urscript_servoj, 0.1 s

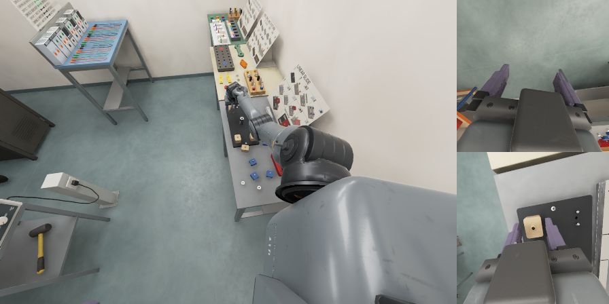R joints 16 41 50 41 -16 -62 26, 332 -857 905, 12 -32 -94, -93 -36 0, 50. L joints 29 -2 14 75 -32 -106 20, 579 275 968, 0 0 -100, 0 -100 0, 94. Torso joints 557. Base. Head -77 60. Camera 175 -65 1674, 11 -49 -87, -98 -22 0
servoj([0.2850, 0.7208, 0.8722, 0.7076, -0.2852, -1.0876, 0.4578]) # right
rq_move(118) # right
servoj([0.5112, -0.0351, 0.2356, 1.3165, -0.5513, -1.8491, 0.3438]) # left
rq_move(0) # left
set_torso([0.557])
set_base([0.000, 0.000, 0.0000])
set_head([-1.3501, 1.0504])

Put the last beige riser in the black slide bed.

servoj([0.2635, 0.7014, 0.9183, 0.8268, -0.3234, -1.1857, 0.4754]) # right
set_head([-1.3486, 1.0506])
